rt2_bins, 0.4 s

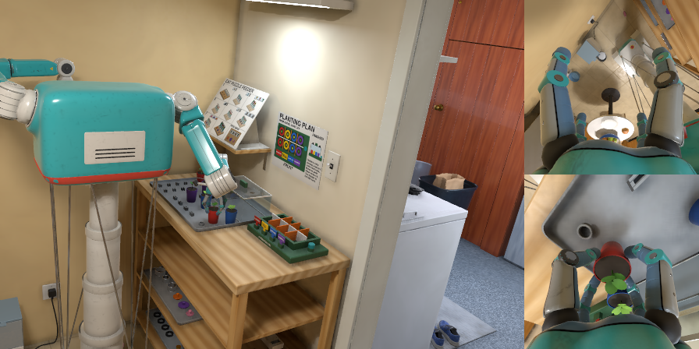R 43 -468 65, 0 0 -100, 9 -100 0, 49, tips 0 -30 124, 32 0 123, 0 33 123, -32 0 123. L 415 51 365, 0 0 -100, 0 -100 0, 126, tips 0 73 123, 73 0 123, 0 -73 123, -73 0 123. Base. Camera -1573 418 872, 78 -54 -32, -53 -84 12

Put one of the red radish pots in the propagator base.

0 128 128 133 127 129 129 190 128 134 125 121 128 125 128 122 125 135 128 125 128 128 128 128 128 128 0 128 128 128 128 128 128 128 128 128 128 128 128 128 128 128
